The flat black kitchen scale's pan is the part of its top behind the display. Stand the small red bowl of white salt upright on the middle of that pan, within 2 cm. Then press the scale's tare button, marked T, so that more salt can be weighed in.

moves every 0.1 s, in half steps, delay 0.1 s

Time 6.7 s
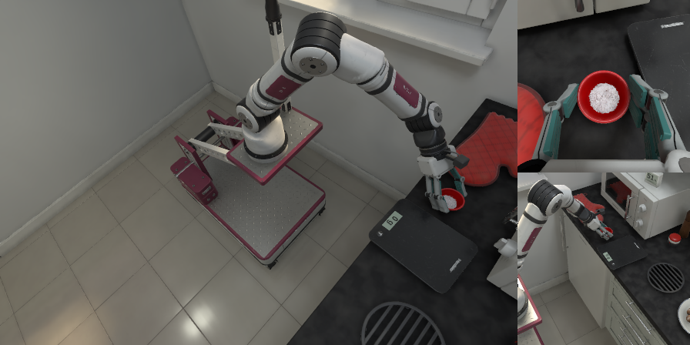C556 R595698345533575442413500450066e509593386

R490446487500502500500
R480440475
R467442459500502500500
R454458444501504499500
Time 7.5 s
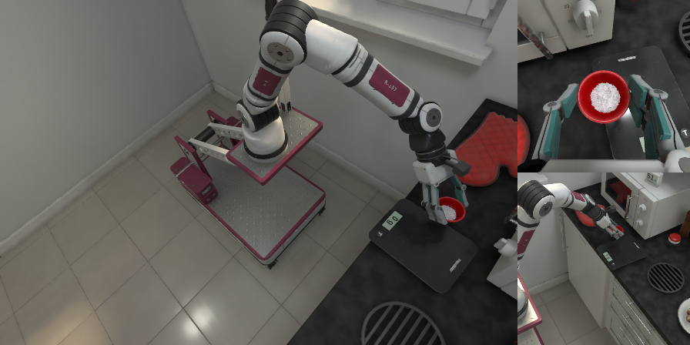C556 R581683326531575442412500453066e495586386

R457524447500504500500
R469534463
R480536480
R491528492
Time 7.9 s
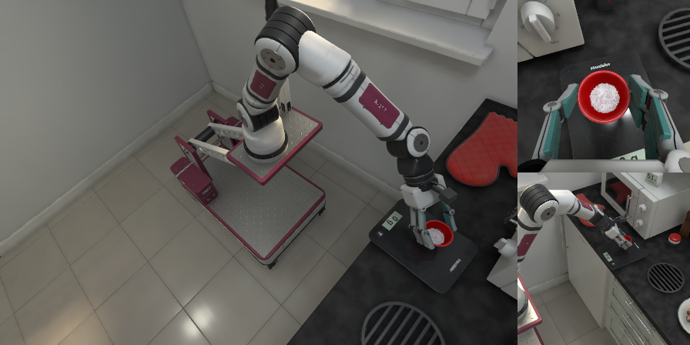C556 R573690316530575441411500455066e495588382

R496518499
hold
R499498501
hold
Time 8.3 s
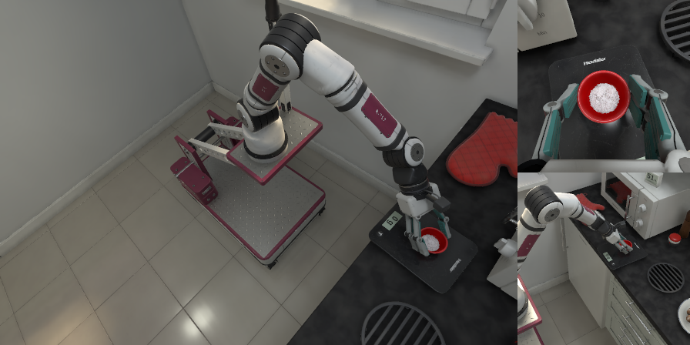C556 R572694315530575441411500455066e496589380

hold
R499496501
hold
R499498501
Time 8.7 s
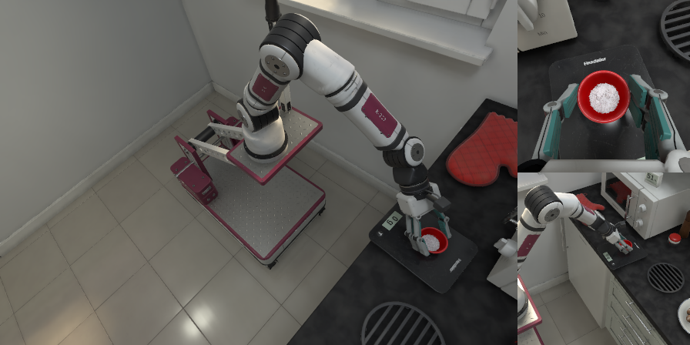C556 R573694315530575441411500455066e496590380

R499502501
R499504501
R497502500
R497502500
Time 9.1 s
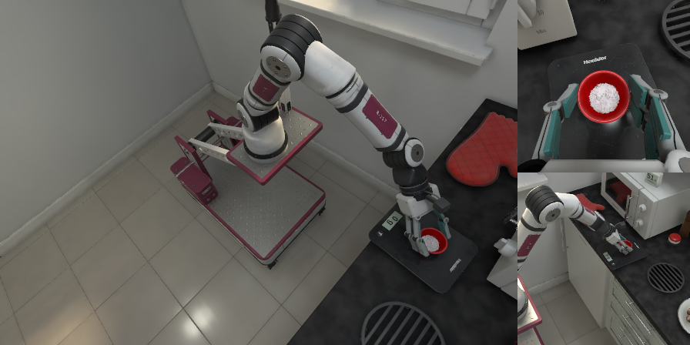C556 R573695315530575441411500455066e496590380

R499504501e499504490
R499496501
hold
hold
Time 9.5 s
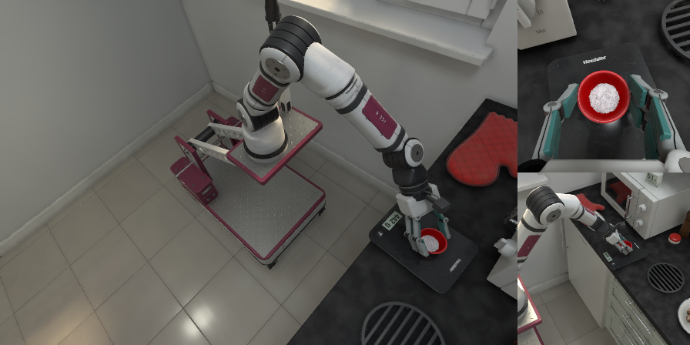C556 R573695315530575441411500455066e496590379

hold
hold
hold
R499496501500500500522
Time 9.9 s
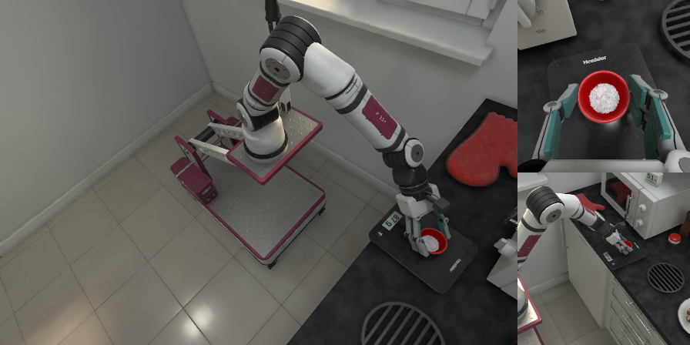C556 R573695315530575441411500455066e496590379

hold
hold
hold
hold
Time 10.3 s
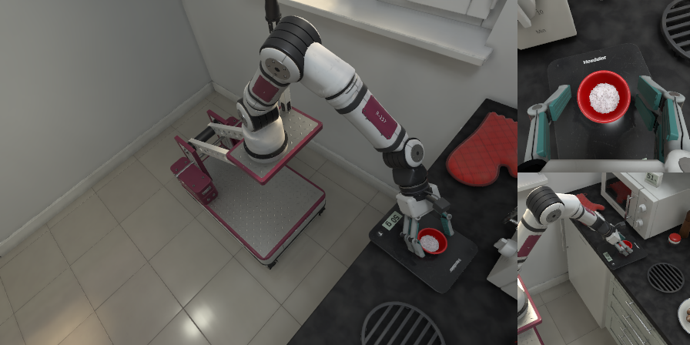C556 R573695315530575441411500455088e496590379

hold
R493484510
R486470523
R478458531
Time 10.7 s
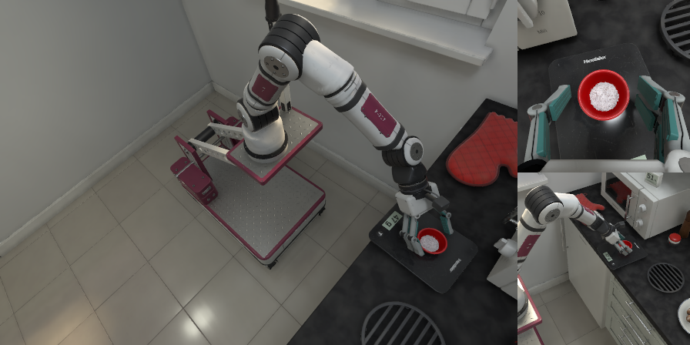C556 R571692317530575441411500455088e494588382

R466454534500502500489
R444460529501508501500
R427472520503514500472
R418492509504518501500
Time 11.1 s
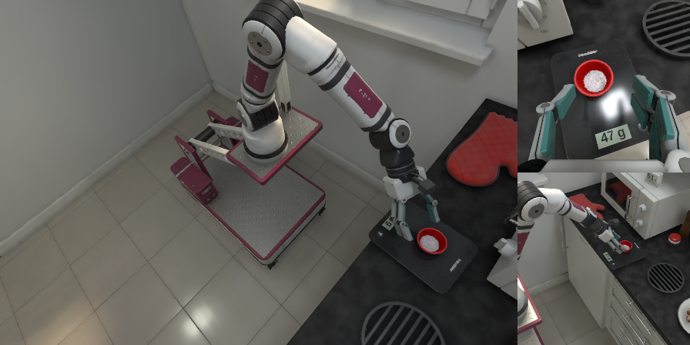C556 R560685323526575440408500460066e486581392

R421510501504518501477
R438528498503518503500
R462536499503516503487
R480534500501514501500
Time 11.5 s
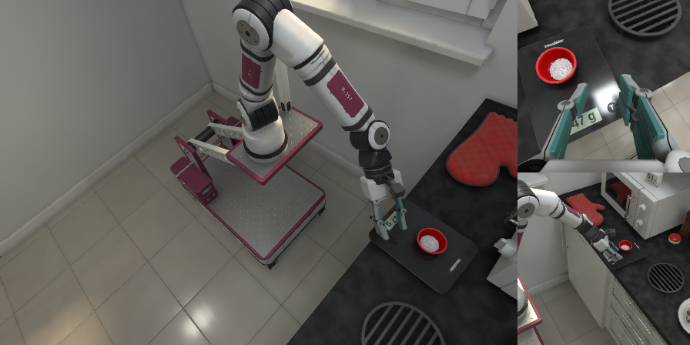C556 R547690322518577439404500472035e485580393

R490526501501510501500
hold
R499500501500502500500
R499496501
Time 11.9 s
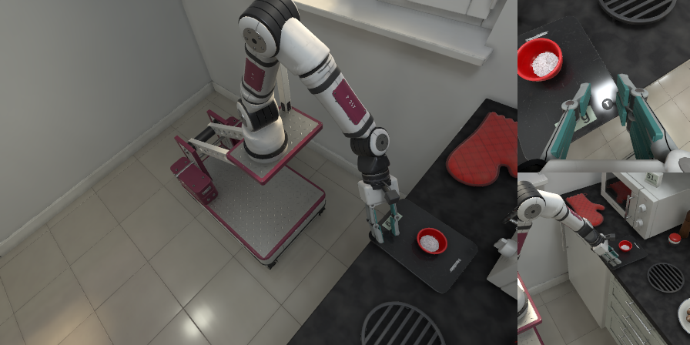C556 R546694323515577438403500477036e487582391

hold
R499498501500500500464
R497502503
R499504504
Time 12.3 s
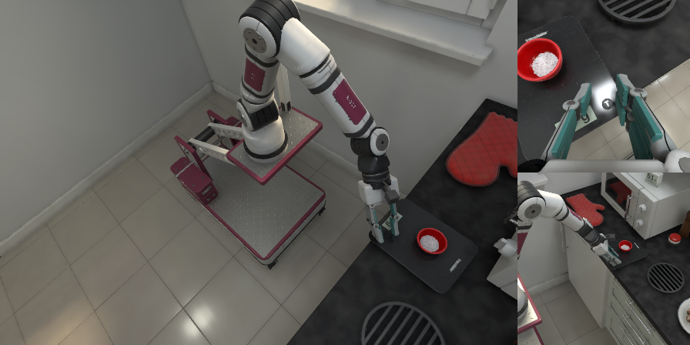C556 R546694323514578438403500477016e487582391

R499504504
R497504503
R499504501
R499504501
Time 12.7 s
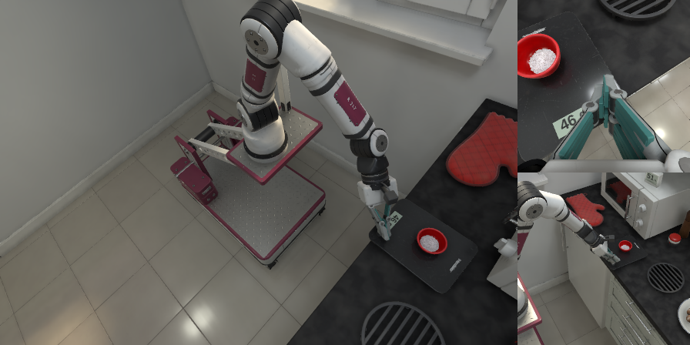C556 R546696323514577438403500477000e488582390

R499504501
R499502501
R499504501
R499504501
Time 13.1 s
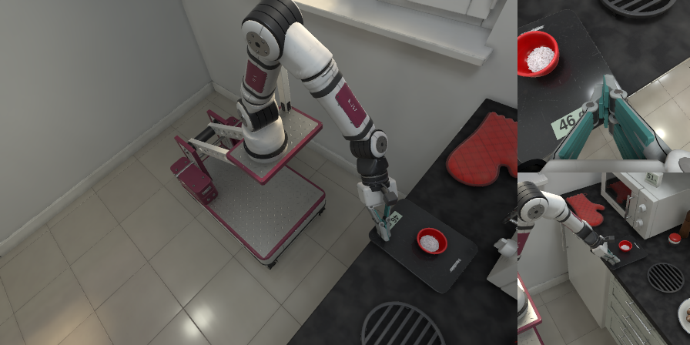C556 R546697323514577438403500477000e488583389

R499496501
hold
hold
hold
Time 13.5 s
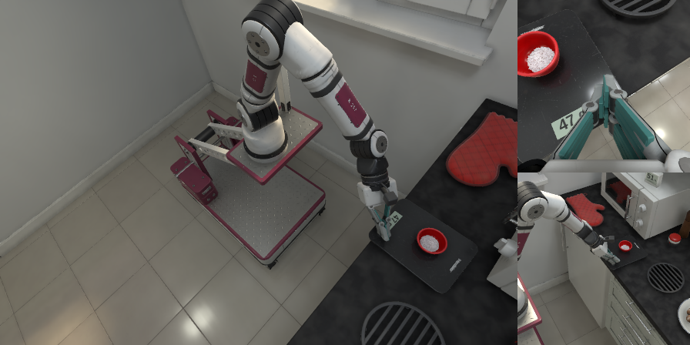C556 R546697323514577438403500477000e488583389

hold
hold
R499482501
R499470501
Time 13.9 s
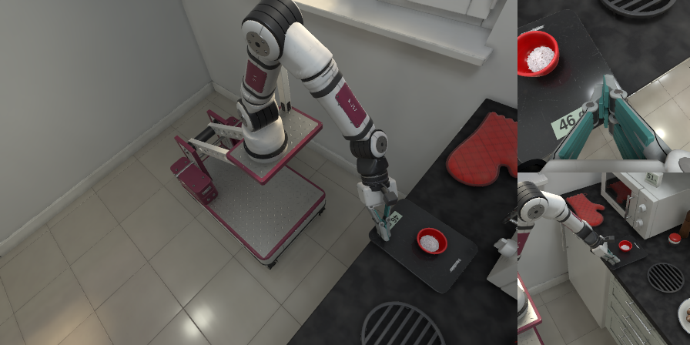C556 R546696323514578438403500477000e488582390

R499474501
hold
hold
hold
R497478509500500500530
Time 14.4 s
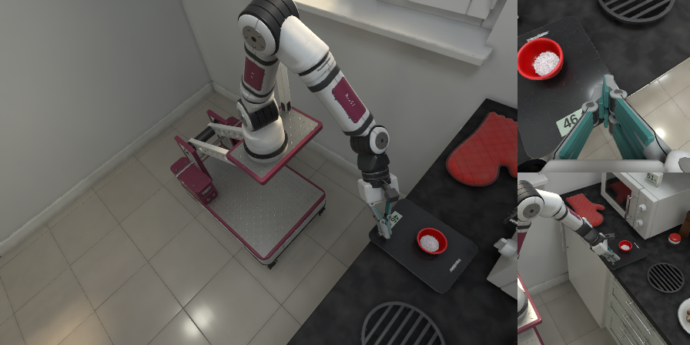C556 R546693323514578438403500477000e486581392

R494458520500500500540
R492440528500500500540
R490432533500500500540
R492428534500500500540
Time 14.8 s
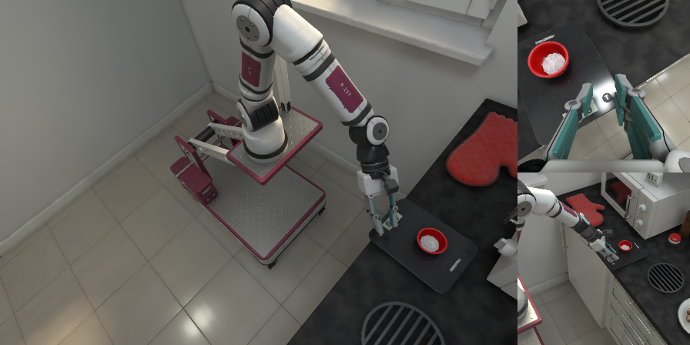C556 R545684328514577438403500477044e480577402

R493434533500500500540
R493444527500500500540
R496460518500500500527
R496476510
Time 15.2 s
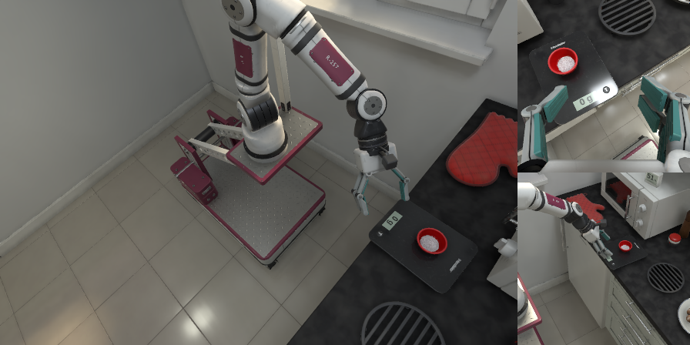C556 R544671334515577438403500477113e475574413

hold
hold
hold
hold
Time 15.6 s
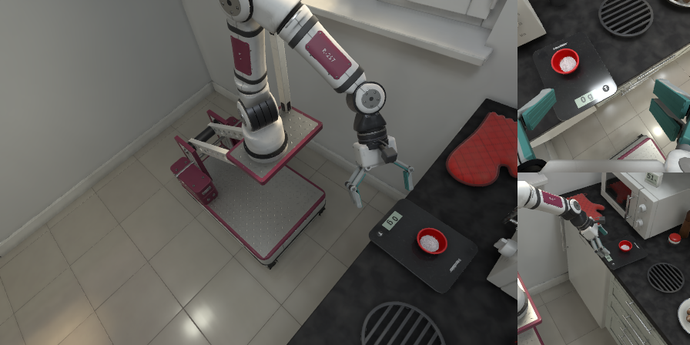C556 R543670335515577438403500477120e474574414

hold
hold
hold
hold
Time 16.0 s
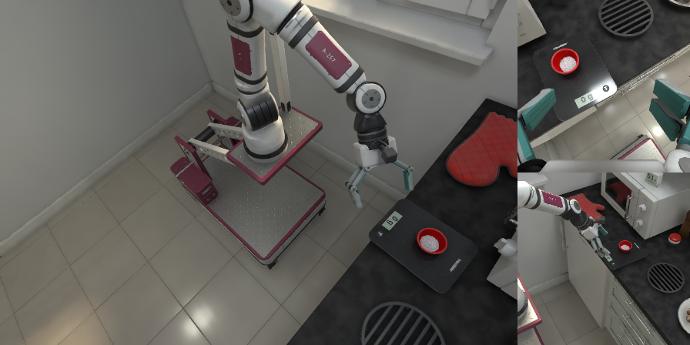C556 R543670335515577438403500477120e474574414

hold
hold
hold
hold
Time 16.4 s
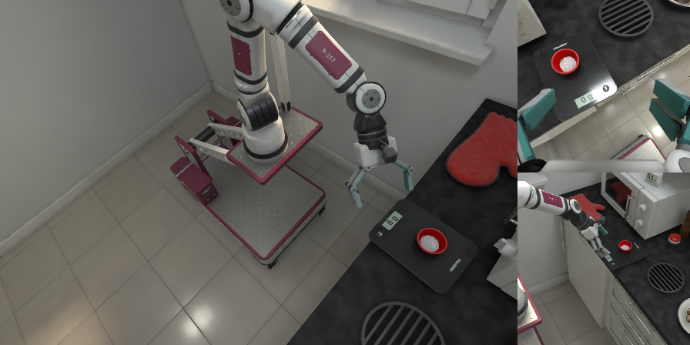C556 R543670335515577438403500477120e474574414

done
